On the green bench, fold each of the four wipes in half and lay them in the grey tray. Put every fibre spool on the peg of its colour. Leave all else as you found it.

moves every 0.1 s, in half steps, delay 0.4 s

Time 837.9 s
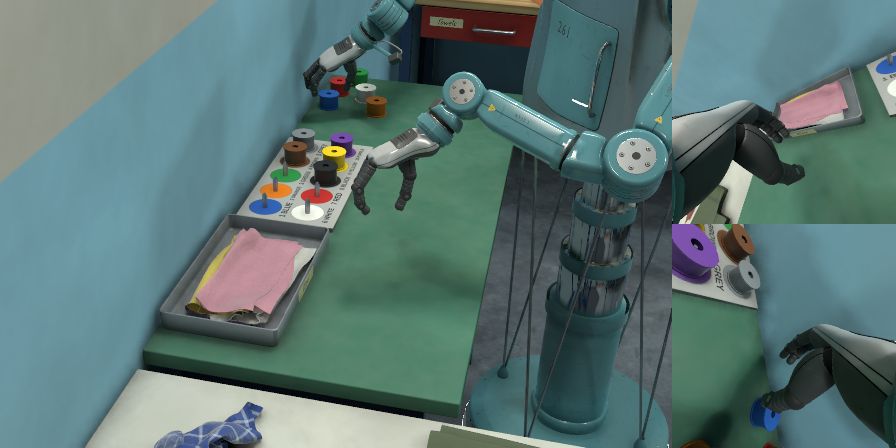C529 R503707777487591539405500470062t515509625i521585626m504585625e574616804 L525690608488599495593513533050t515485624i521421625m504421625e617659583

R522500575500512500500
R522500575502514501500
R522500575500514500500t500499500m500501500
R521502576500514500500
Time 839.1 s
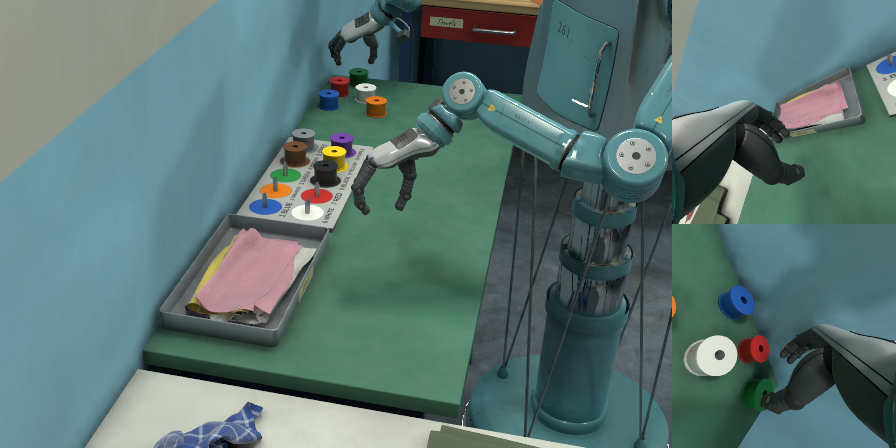C529 R518707825500592540400500500064t515507625i521586626m504587625e581602807 L525690608488599495593513533050t515485624i521421625m504421625e617659583

R500538500
R500528500
R500522500
hold
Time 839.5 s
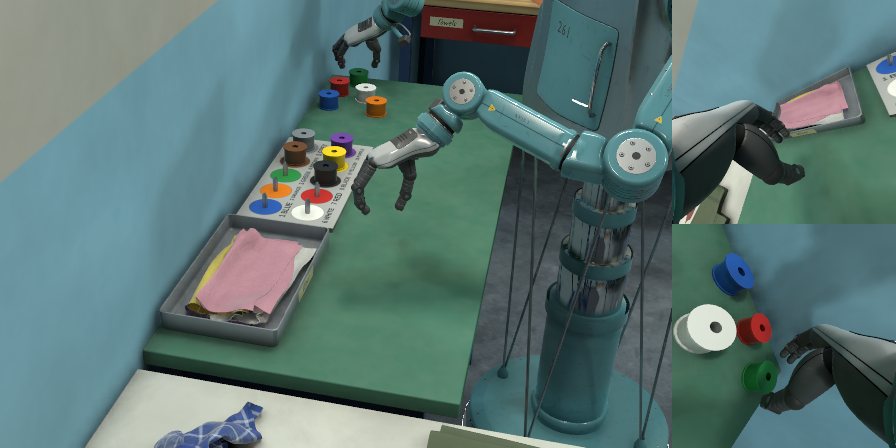C529 R520714832501591541400500503064t515507625i521587626m504587625e580607807 L525690608488599495593513533050t515485624i521421625m504421625e617659583

R500504500
hold
hold
Rt500504500i500495500m500495500
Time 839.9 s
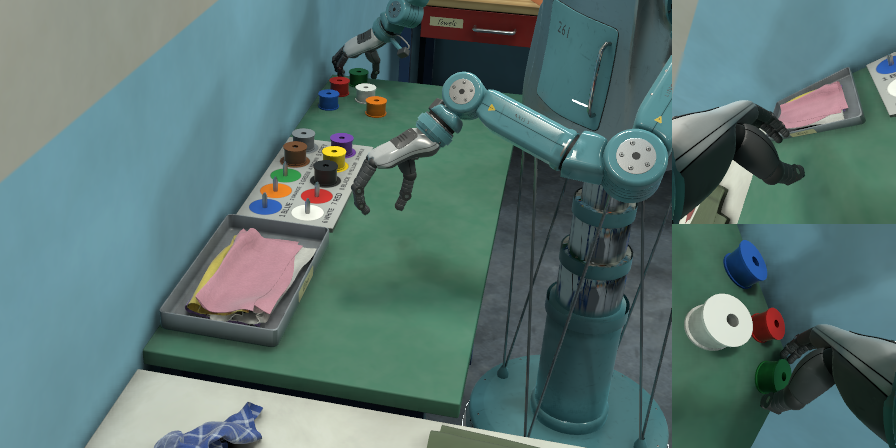C529 R520720832501591541400500503064t515507625i521587626m504587625e578613807 L525690608488599495593513533050t515485624i521421625m504421625e617659583

hold
Rt500504500i500495500m500495500
Rt500504500i500495500m500495500
Rt500504500i500495500m500495500
Rt500504500i500495500m500495500
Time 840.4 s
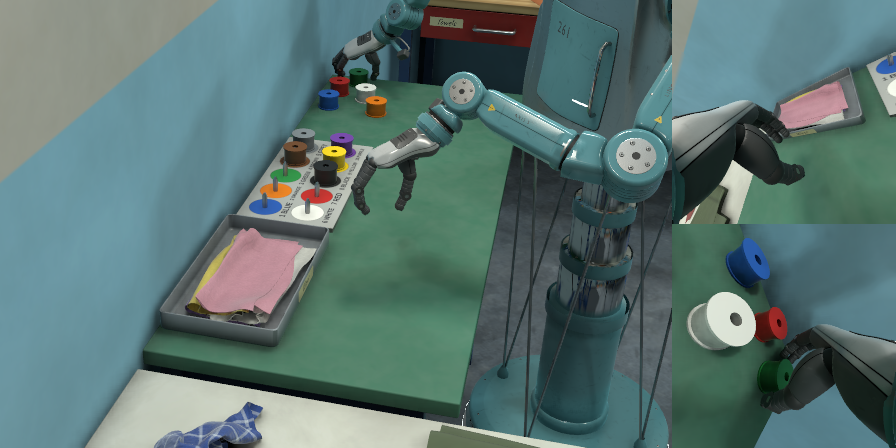C529 R520721832501591541400499503060t515509625i521584626m504584625e578613806 L525690608488599495593513533050t515485624i521421625m504421625e617659583

Rt500504500i500495500m500495500
Rt500504500i500495500m500495500
Rt500504500i500494500m500495500
Rt500502500i500498500m499500500
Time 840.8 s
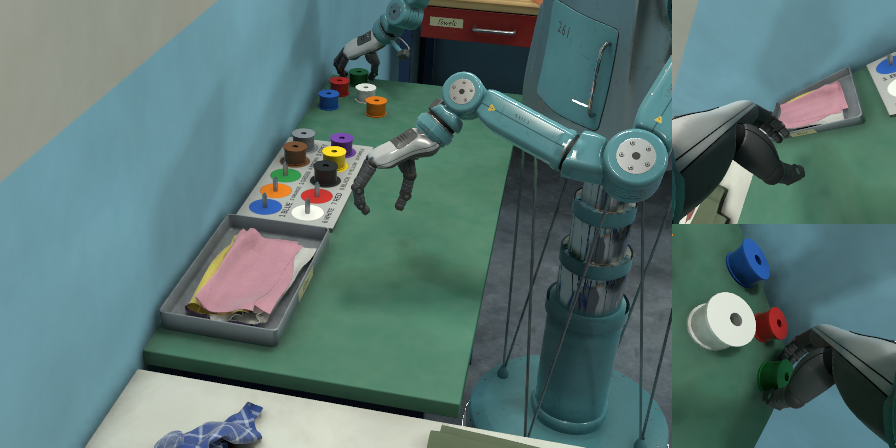C529 R520721832501591541400500503049t515514625i521578626m504578625e578613806 L525690608488599495593513533050t515485624i521421625m504421625e617659583

Rt501506499i500497499m500500499
Rt501511498i499495498m500499499
Rt501511498m500497499
Rt500511499i499492499m500495500
Rm500495499
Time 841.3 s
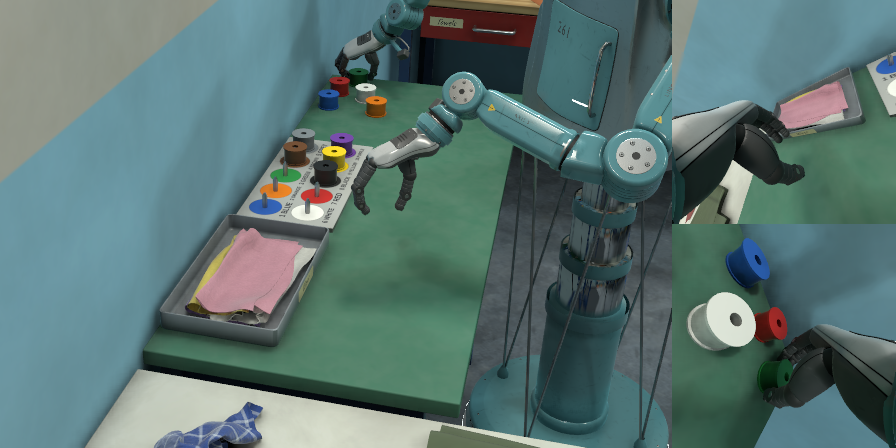C529 R520721832501591541400499503043t515515625i521573626m504573626e578613806 L525690608488599495593513533050t515485624i521421625m504421625e617659583

Ri500492499
Rt500511498
R500496500
R500488500
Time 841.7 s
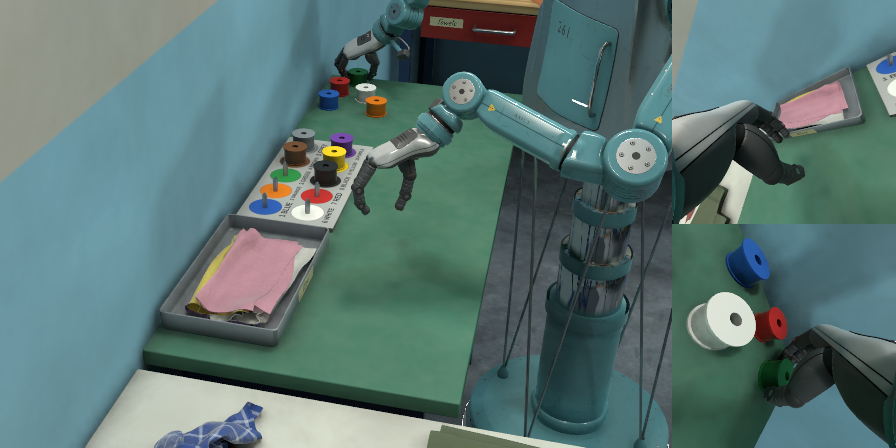C529 R520721832501591541400499503042t515517624i521574625m504574625e578613806 L525690608488599495593513533050t515485624i521421625m504421625e617659583

R500478500
R500472500
R500466500
R500458500
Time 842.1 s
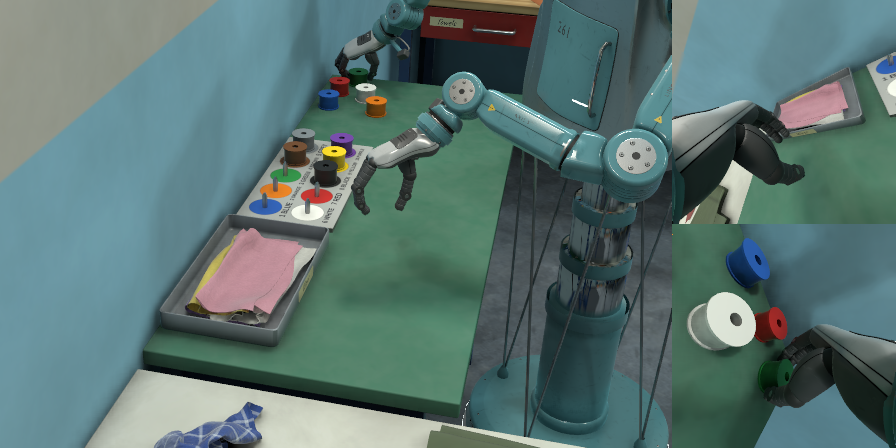C529 R520721832501591541400500503041t515517624i521573625m504573625e578613806 L525690608488599495593513533050t515485624i521421625m504421625e617659583

R499458493
R495464482498498499500
R488476464498494499500
R484490444500490500500
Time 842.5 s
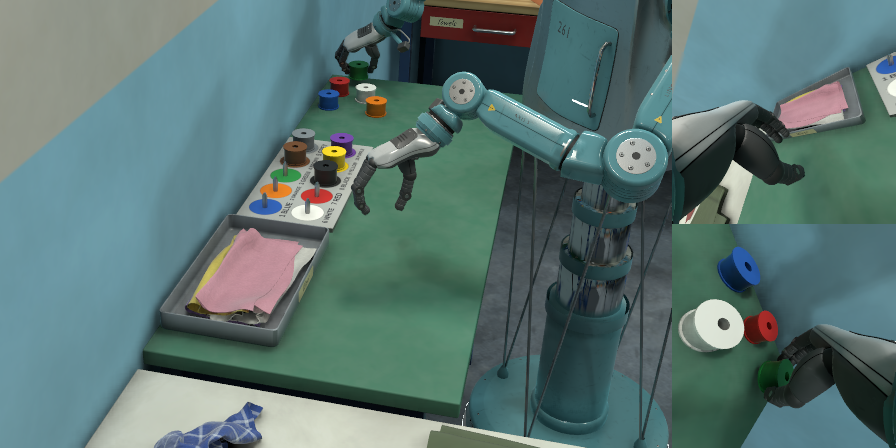C529 R520715832501591541400499503041t515517624i521573625m504573625e580608807 L525690608488599495593513533050t515485624i521421625m504421625e617659583

R481498433500490500500
R480500429500488500500
R479500426500488500500
R479500426500488500500
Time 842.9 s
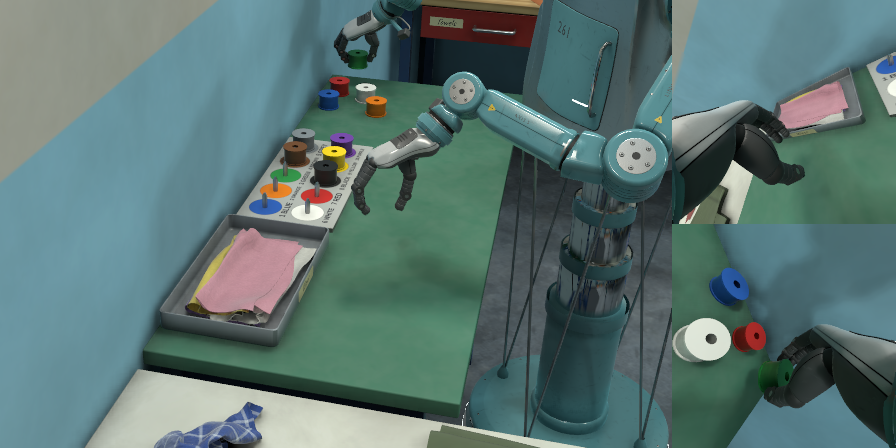C529 R519707828500591540400500501041t515517624i521573625m504573625e581602808 L525690608488599495593513533050t515485624i521421625m504421625e617659583

R479498428500488500500
R479498428500488500500
R479500428500488500500
R479500428500488500500
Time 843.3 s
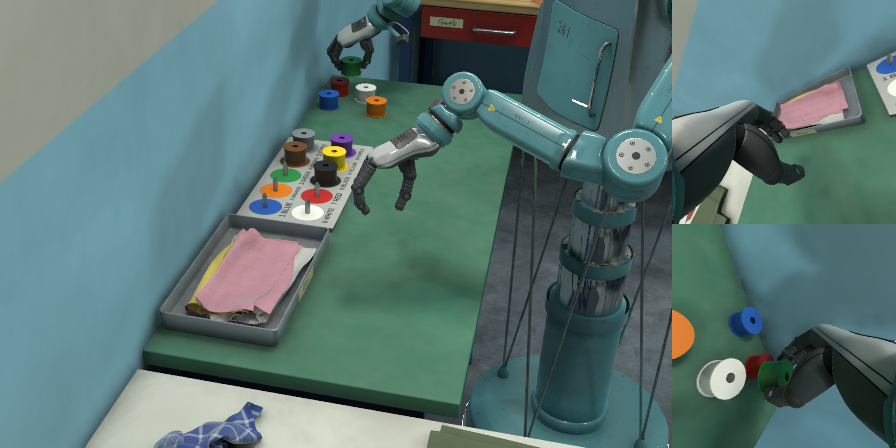C529 R514707813497591541400500493041t515517624i521573625m504573625e580603807 L525690608488599495593513533050t515485624i521421625m504421625e617659583

R479500426498488499500
R479498426498488499500
R479498428500488500500
R479500428500488500500
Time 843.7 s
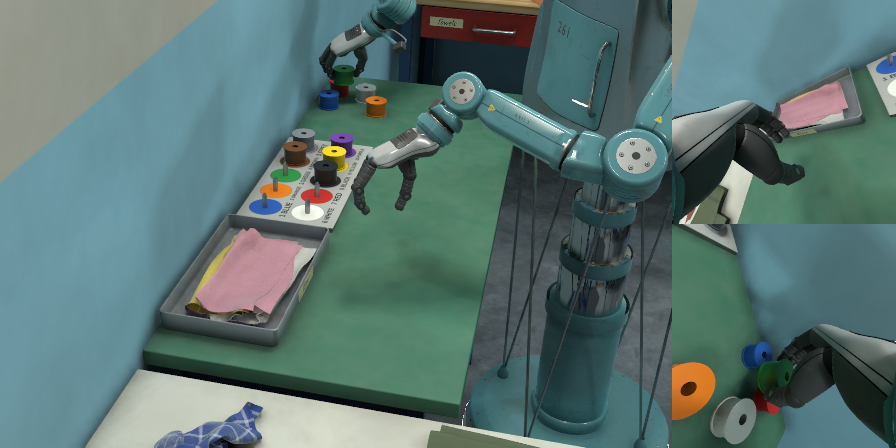C529 R510707798493591541401500484041t515517624i521573625m504573625e578607806 L525690608488599495593513533050t515485624i521421625m504421625e617659583

R479500428500488500500
R479498428500488500500
R480498429500488500500
R479498428499488502500
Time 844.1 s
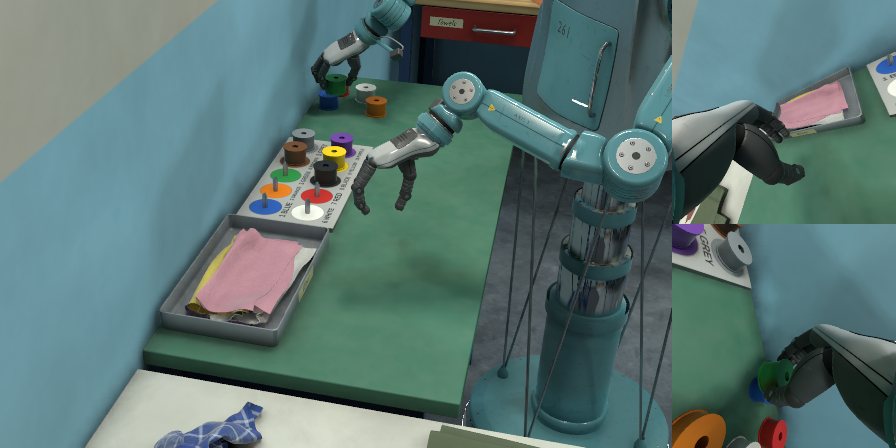C529 R505707782490591539403500476041t515517624i521573625m504573625e575614805 L525690608488599495593513533050t515485624i521421625m504421625e617659583

R479500428499488502500e473534476
R479500428500488500500
R479498428500488500500
R481500427500488500500
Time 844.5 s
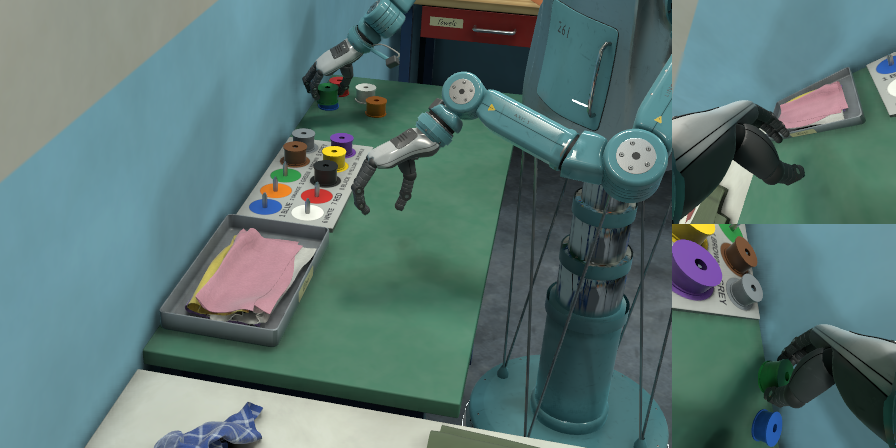C529 R501706767487591539406500467041t515517624i521573625m504573625e571622802 L525690608488599495593513533050t515485624i521421625m504421625e617659583

R480500429500488500500
R479498428500488500500
R479498428500488500500
R479498426500488500500
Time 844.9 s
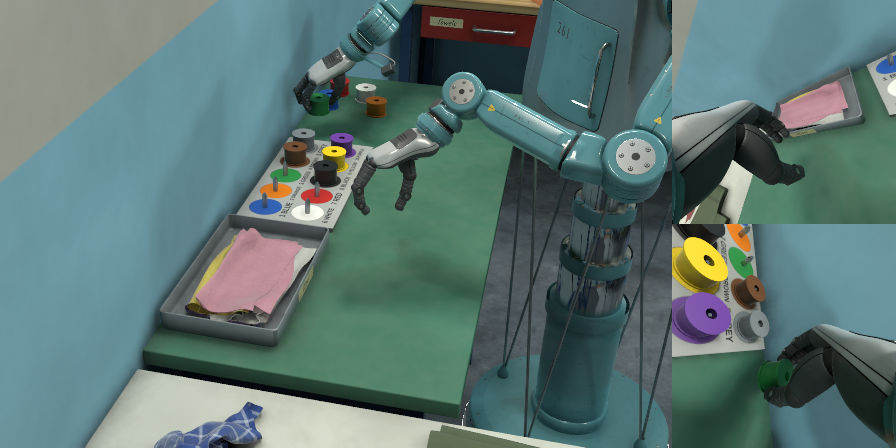C529 R496706751483591537409500459041t515517624i521573625m504573625e565630796 L525690608488599495593513534050t515485624i521421625m504421625e617659583

R480500429500488500500
R480500429499488502500
R479498428499488502500
R480498429500488500500
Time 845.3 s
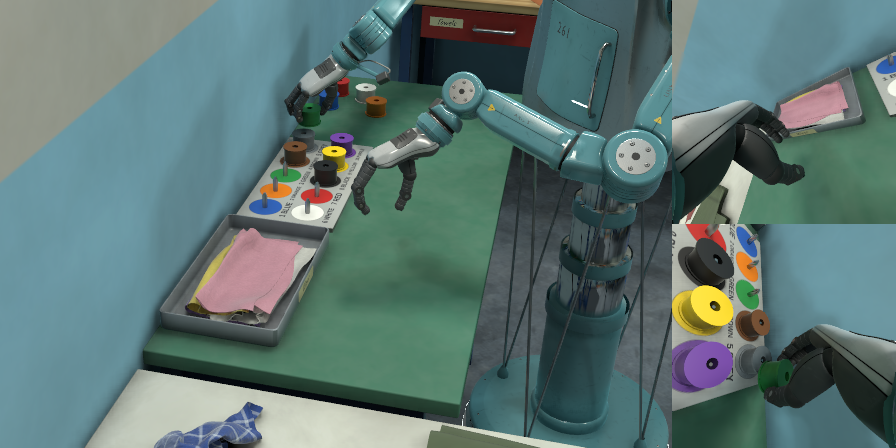C529 R492706736480591536413500451041t515517624i521573625m504573625e560637788 L525690608488599495593513534050t515485624i521421625m504421625e617659583

R481498433498488499500e474510452
R482500439498490499500e476506453
R484502446500492500500
R487506452500494500500
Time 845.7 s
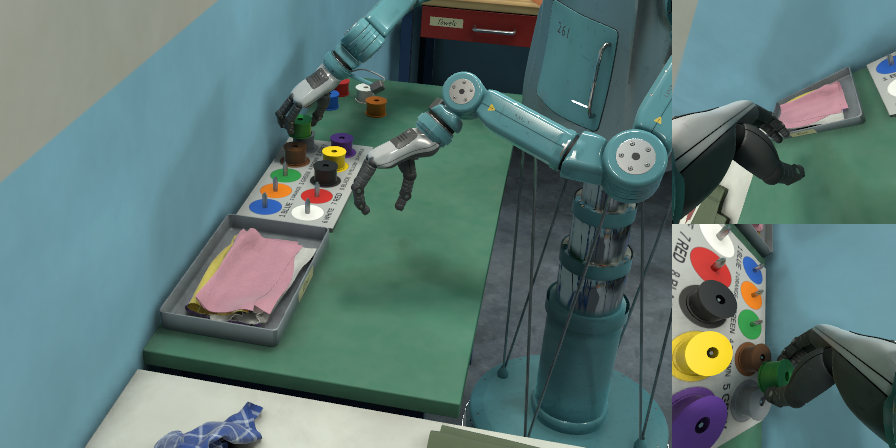C529 R487706720477591534418500443041t515517624i521573625m504573625e554643779 L525690608488599495593513533050t515485624i521421625m504421625e617659583

R488508459499496502500
R489510466
R492512474
R495510482
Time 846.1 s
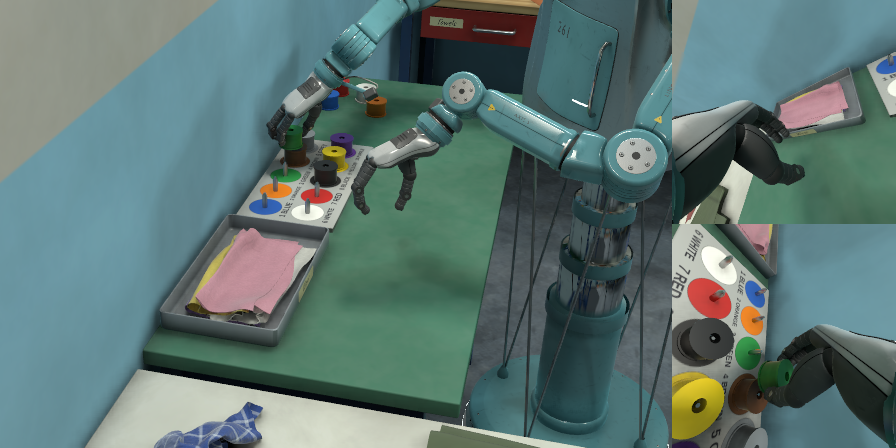C529 R483706707475591532422501437041t515517624i521573625m504573625e549645769 L525690608488599495593513533050t515485624i521421625m504421625e617659583

R497506488
hold
hold
hold
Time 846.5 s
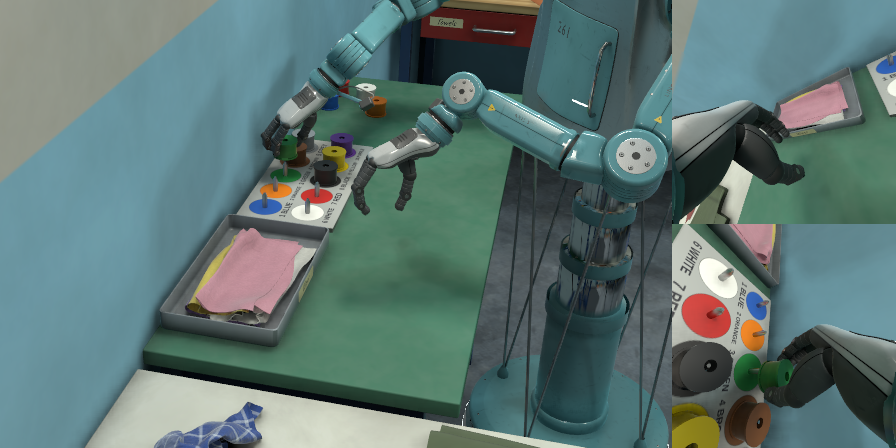C529 R481708699474591531423500436041t515517624i521573625m504573625e548647762 L525690608488599495593513533050t515485624i521421625m504421625e617659583

R502502501t499511499m501496499
R504506500
R504508500
R503510499
R502512501501500498500
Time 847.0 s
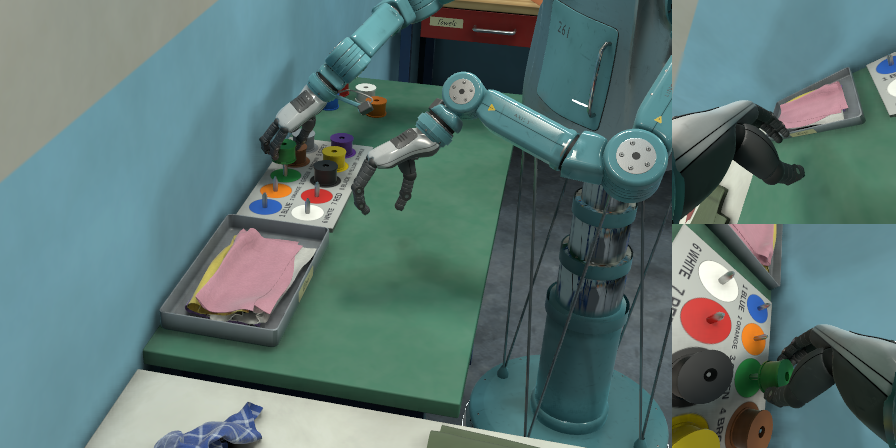C529 R480709698474591531423500436041t515517624i521573625m504573625e547648760 L525690608488599495593513533050t515485624i521421625m504421625e617659583

R502512501
R500512500
R500512500
R500512500t502511498
